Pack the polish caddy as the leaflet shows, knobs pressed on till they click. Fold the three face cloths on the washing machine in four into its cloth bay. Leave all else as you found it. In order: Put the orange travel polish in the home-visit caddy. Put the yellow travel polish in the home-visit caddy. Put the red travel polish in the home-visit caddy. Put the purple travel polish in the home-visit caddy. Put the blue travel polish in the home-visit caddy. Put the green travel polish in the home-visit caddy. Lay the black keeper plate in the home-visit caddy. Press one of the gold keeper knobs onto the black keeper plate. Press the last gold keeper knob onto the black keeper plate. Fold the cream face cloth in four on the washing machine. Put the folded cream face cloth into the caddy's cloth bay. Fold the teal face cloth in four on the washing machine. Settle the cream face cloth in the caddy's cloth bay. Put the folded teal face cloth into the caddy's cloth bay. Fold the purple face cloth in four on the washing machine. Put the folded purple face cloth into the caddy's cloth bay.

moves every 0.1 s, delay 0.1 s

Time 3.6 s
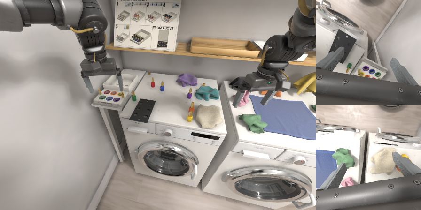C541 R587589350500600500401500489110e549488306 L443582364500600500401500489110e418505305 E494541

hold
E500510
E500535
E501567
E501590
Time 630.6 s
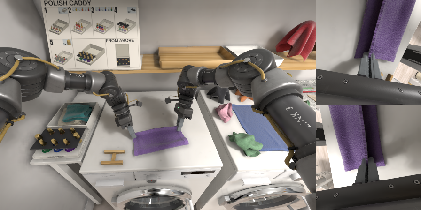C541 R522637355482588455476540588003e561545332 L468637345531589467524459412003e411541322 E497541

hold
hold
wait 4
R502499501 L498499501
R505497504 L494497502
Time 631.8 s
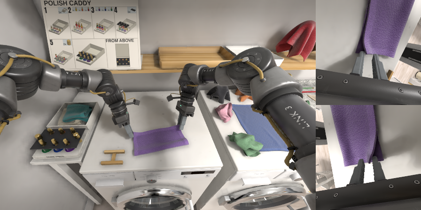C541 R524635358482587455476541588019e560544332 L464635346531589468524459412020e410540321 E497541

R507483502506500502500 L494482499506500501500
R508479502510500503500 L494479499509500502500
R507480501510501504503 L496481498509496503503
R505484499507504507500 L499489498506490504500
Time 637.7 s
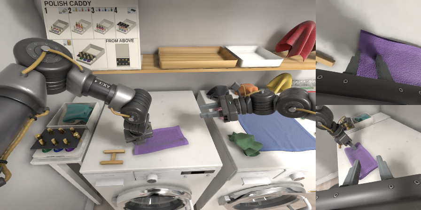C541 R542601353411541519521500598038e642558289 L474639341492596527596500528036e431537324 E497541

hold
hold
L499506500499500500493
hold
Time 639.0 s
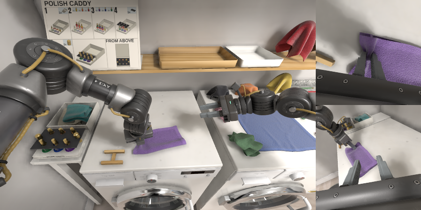C541 R542601353411541519521500598038e642558289 L474639341493596527596499528013e431537324 E497541

hold
L499506500499500500495
hold
hold
hold
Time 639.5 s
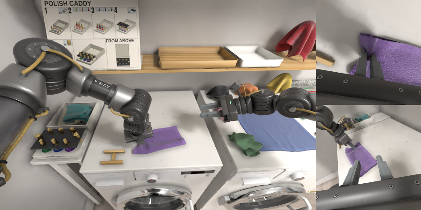C541 R542601353411541519521500598038e642558289 L475639341493596527596499528010e431537324 E497541

L499506500500500501495
L499506500500500501495
hold
L499506500499500500500
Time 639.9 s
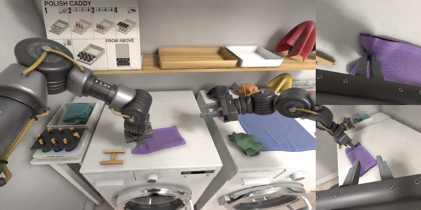C541 R542601353411541519521500598038e642558289 L474639341492596528596500528008e431537324 E497541

hold
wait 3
L497502502499501500500
L495496504499502500500
L492487509500504500500
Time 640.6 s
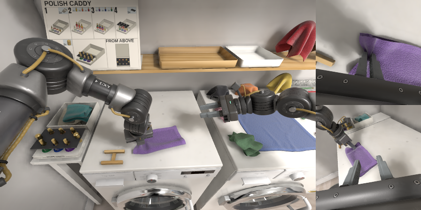C541 R542601353411541519521500598038e642558289 L474639341492596527596500528008e431537324 E497541

L490479512500505500500
L489474512500506500500
L490473512500506500500
L491478510500505500500
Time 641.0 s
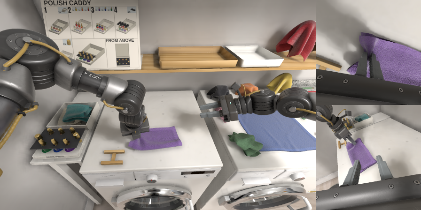C541 R542601353411541519521500598038e642558288 L471632344494596527598500522008e425531322 E497541

L494485507500504500500
hold
hold
L500500500
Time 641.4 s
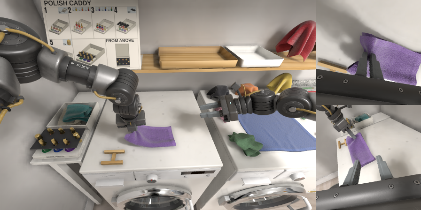C541 R542601353411541519521500598038e642558288 L468625347495596527599500517008e421527320 E497541

hold
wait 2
L497495510500504500500e496495498
L494491520500507500500e492494497
L491488526500508500500e489493496
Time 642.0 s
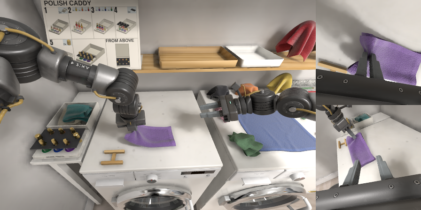C541 R542601353411541519521500598038e642558289 L468625349496596527599500515008e420526320 E497541

L490489525500507499500
L488488523501507500500
L487489522501506500500
L486490521501505500500
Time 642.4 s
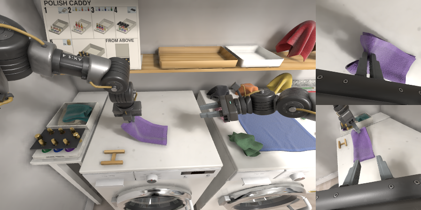C541 R542601353411541519521500598038e642558288 L464620358499596528600500505008e416524318 E497541

L485491520500505500500
L484491518500504500500
L484492517500503500500
L483493514500503500500
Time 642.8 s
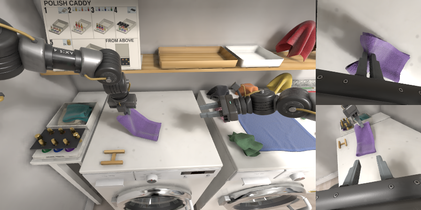C541 R542601353411541519521500598038e642558288 L458616367500596528600500499008e412523317 E497541

L482493513
L480494512
L479495511501500501500
L475496511501499503500
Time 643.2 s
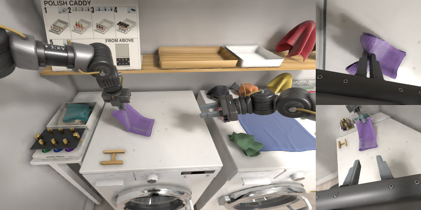C541 R542601353411541519521500598038e642558288 L451614372501596528600500496008e408523316 E497541

L473496510501498504500
L470496510501498505500e497495497
L468497509501498506500
L467496508501498507500
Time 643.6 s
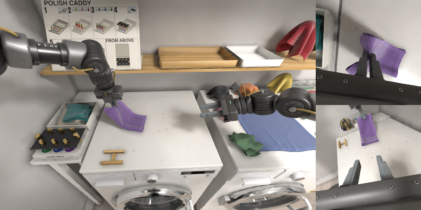C541 R542601353411541519521500598038e642558288 L441612376496596529600505499008e405522315 E497541

L467496505501498507500e490504499
L468496503501498507500e488505498
L468496501500499506500e489502497
L470495500500499506500
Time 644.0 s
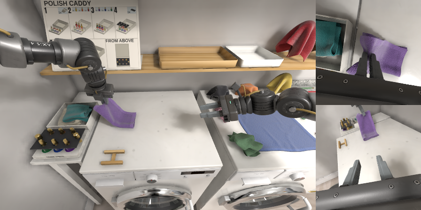C541 R542601353411541519521500598038e642558288 L428611378487595530599513502007e401522314 E497541

L472494499500499507500
L473494498500499507500
L472493497500500507500
L470492497500500507500
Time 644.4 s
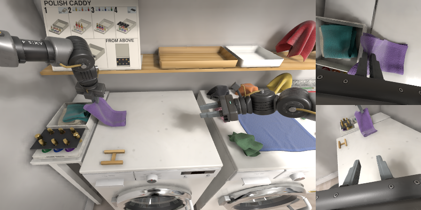C541 R542601353411541519521500598038e642558289 L416609378479593529598522503007e399521312 E497541

L471492496500500507500
L472492496500499507500
L473492496500499507500
L474491497500499507500
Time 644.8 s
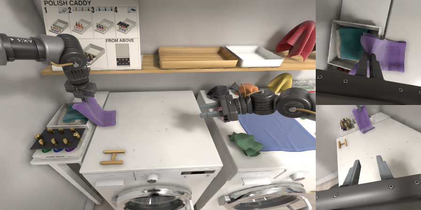C541 R542601353411541519521500598038e642558289 L405606377470591529595530503007e395519310 E497541

L475491497500500506500
L477491497500500506500e496492494
L477491496500500506500e497492495
L479491497500500506500
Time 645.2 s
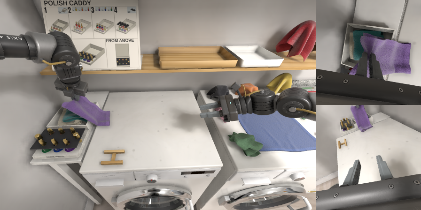C541 R542601353411541519521500598038e642558288 L395602375463588529593538503007e393517307 E497541

L480491497500500505500
L482491498500500505500
L482490498500500505500
L483490498500500505500
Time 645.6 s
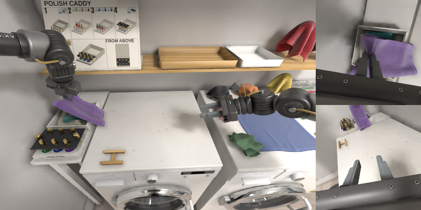C541 R542602353411541519521500598038e642558289 L387599374457586529590544503007e391515305 E497541

L483490497500500505500
L484491497499500505500
L485491498500499504500
L487490499500499504500
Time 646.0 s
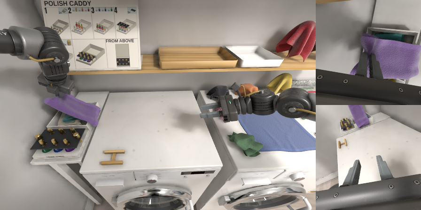C541 R542602353411541519521500598038e642558289 L380595373452583528587550503007e390513304 E497541

L488490498500500504500
hold
L497498499
hold
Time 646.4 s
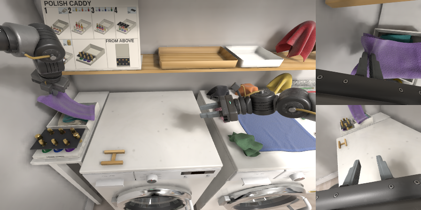C541 R542602353411541519521500598038e642558289 L376592373448581528585553503007e389512303 E497541

hold
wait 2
L500499499
hold
hold
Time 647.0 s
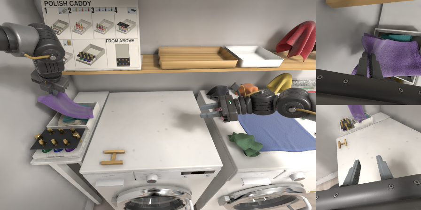C541 R542602353411541519521500598038e642558289 L376592373448581528585553503007e389512303 E497541

hold
L499499501
L498499501500501500500
L496498502500503501500
L494497502500504501500
L493495503500505502500e490503495
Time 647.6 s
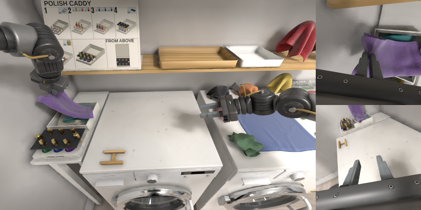C541 R542602353411541519521500598038e642558288 L375592373449581529585553502007e389512302 E497541

L492495504500506502500e488504494
L491495504500506502500e488504494
L491495504500506502500e488504494
L492495503500506501500e488504494
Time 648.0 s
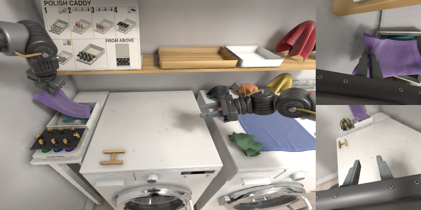C541 R542601353411541519521500598038e642558288 L372590375449580533583555495007e385513300 E497541

L493496503500505501500e489504495
L495497502500504501500
L496498501
hold
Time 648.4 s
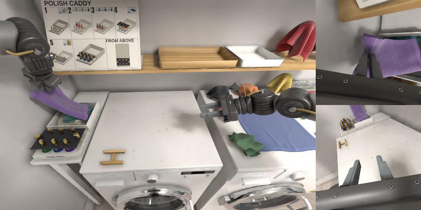C541 R542601353411541519521500598038e642558289 L369588376451579536582556490007e381514298 E497541

hold
L500500500
L500500500500501500500
hold
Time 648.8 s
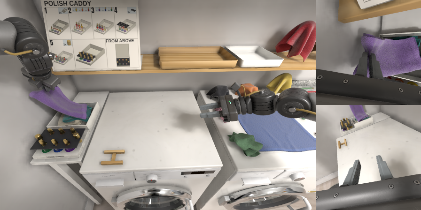C541 R542602353411541519521500598038e642558289 L368588376451579537582556489007e380514298 E497541

hold
L506498500500499499500
L511495500500499497500
L515493499499499496500
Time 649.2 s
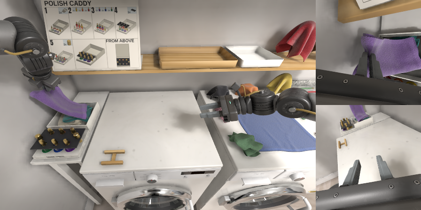C541 R542602353411541519521500598038e642558289 L370588376452579536583555489007e381514298 E497541

L514493499499499496500
L514494499499498496500
L514493500499498496500
L515493500499498496500
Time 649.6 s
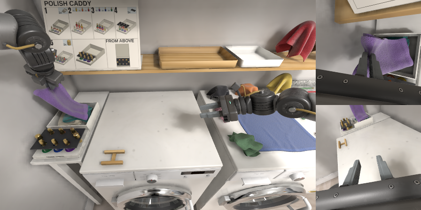C541 R542602353411541519521500598038e642558289 L375585376455582535586550491007e382513299 E497541

L515493499500498495500
L516493499500498495500
L516492498500498494500
L517492499499498494500
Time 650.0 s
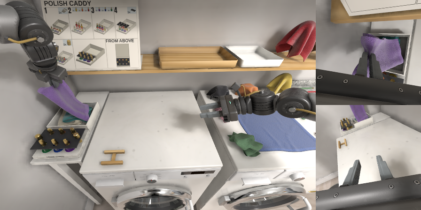C541 R542602353411541519521500598038e642558289 L382582376460585533589545493007e385511299 E497541

L517492499499498493500
L517491499499498493500
L516491498500498494500e507490497
L514491498500498495500e508488496
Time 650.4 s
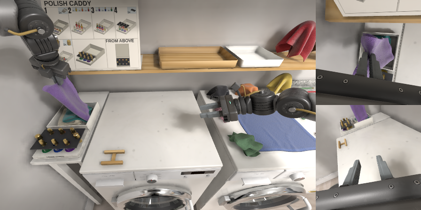C541 R542602353411541519521500598038e642558288 L388579375466589531593537495007e387509299 E497541

L512491499500499495500e507489496
L509491499
L507491500500500497500
L506491500500500497500
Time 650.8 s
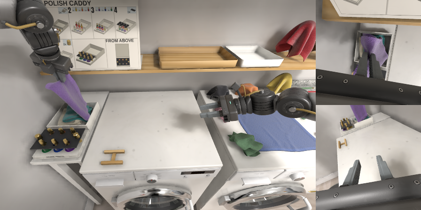C541 R542601353411541519521500598038e642558289 L393575375471590531595532496007e389505298 E497541

L506491499
L505492499500500498500
L505491499500500498500
L504491500
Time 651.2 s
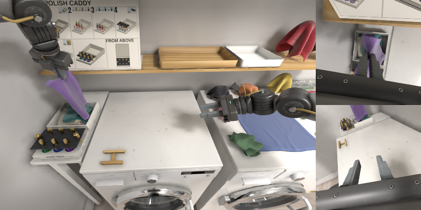C541 R542601353411541519521500598038e642558289 L395572375473591531596529496007e390503297 E497541

L503491500
L502491500500500499500
L502492499
L501495499
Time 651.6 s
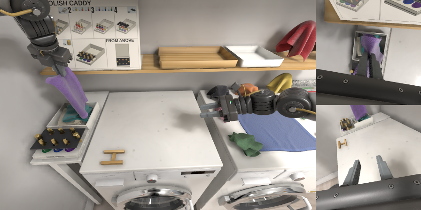C541 R542601353411541519521500598038e642558288 L396568375475592531596528496007e391502297 E497541

hold
hold
L500500500
hold
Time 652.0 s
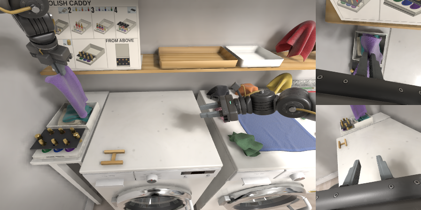C541 R542601353411541519521500598038e642558288 L396568375475592531596528496007e392501297 E497541

hold
hold
hold
hold
hold
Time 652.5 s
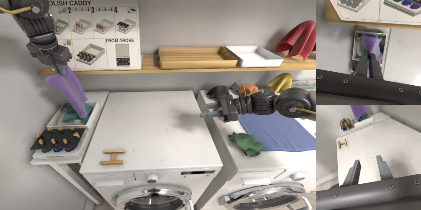C541 R542601353411541519521500598038e642558288 L396568375475592531596528496007e392501297 E497541

L499495499
L499490497499499500500e507491497
L499487497e510488496
L499488497499500501500e510489496
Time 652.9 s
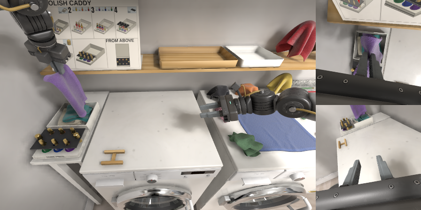C541 R542601353411541519521500598038e642558288 L396565374474592530596528497007e393500296 E497541

L497491497499500501500e506493497
L496494498
L495497498500499501500
L496500498
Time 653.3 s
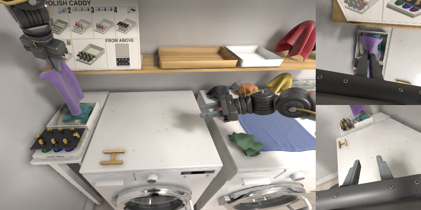C541 R542601353411541519521500598038e642558289 L395562373473592529596529497007e395497295 E497541

L495500498500500501500
L495500499500500501500
L494499499500499502500
L493500499
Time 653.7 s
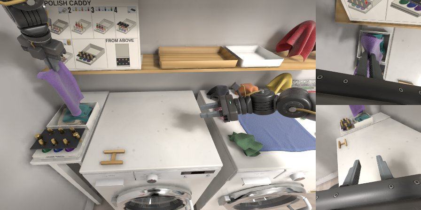C541 R542601353411541519521500598038e642558289 L393562373471591529595531497007e395497294 E497541

L492500499
L491500499500500501500
L490499498500499502500
L490499498500499502500
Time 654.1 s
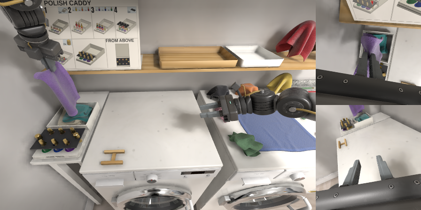C541 R542601353411541519521500598038e642558289 L390562372469591529595533498007e394497294 E497541

L490499499500499502500
L490500499
L493500500
hold
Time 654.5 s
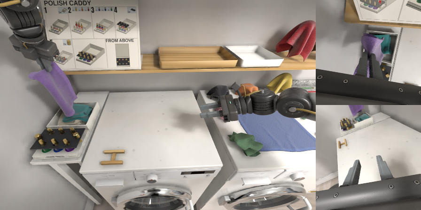C541 R542601353411541519521500598038e642558288 L386562372467590528594535499007e393497293 E497541

hold
hold
hold
hold
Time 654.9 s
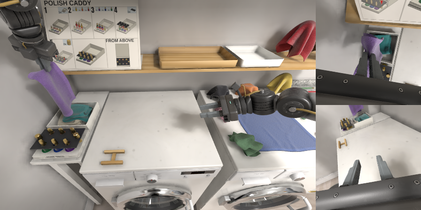C541 R542601353411541519521500598038e642558288 L385562372467590528594535499007e393497293 E497541

hold
hold
hold
hold
